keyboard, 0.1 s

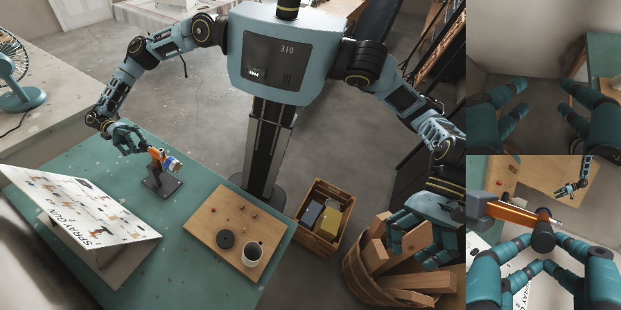R -299 552 509, 82 -1 -57, 21 -92 32, 21, tips 18 -19 131, 19 19 131, -19 5 127, -19 -7 127. L 394 468 148, -35 71 -62, -87 0 49, 39, tips 19 28 131, 19 -27 131, -19 -27 131, -19 27 131. Base. Camera 1559, 3 75 66, 100 -4 0

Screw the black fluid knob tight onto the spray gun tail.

R> f3 i10 l7 x15 L> x1
